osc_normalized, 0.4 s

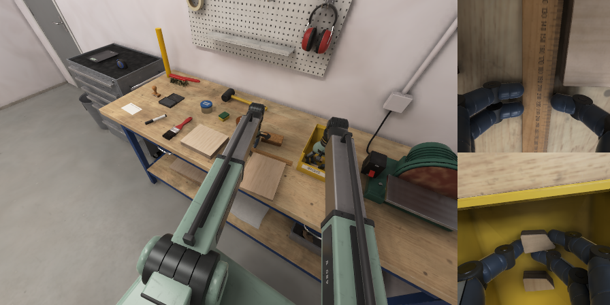R 725 -1 21, 1 0 -100, 7 100 0, 15, tips 0 -19 145, 12 24 146, -12 3 145. L 671 314 0, 0 0 -100, -100 -9 0, 27, tips 0 26 130, 12 -18 131, -12 -18 131. Camera 27 43 733, 57 36 -74, 54 -84 0

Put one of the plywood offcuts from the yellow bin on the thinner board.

[0.000, 0.000, 0.000, 0.000, 0.000, 0.000, 0.99, 0.000, 0.000, 0.000, 0.000, 0.000, 0.000, 0.000, 0.000, 0.000, -0.001, -0.001, 0.064, 0.000, 0.000, 0.000, 0.81, 0.000, -0.005, -0.007, 0.000, 0.009, -0.005, 0.000, 0.000, 0.000]
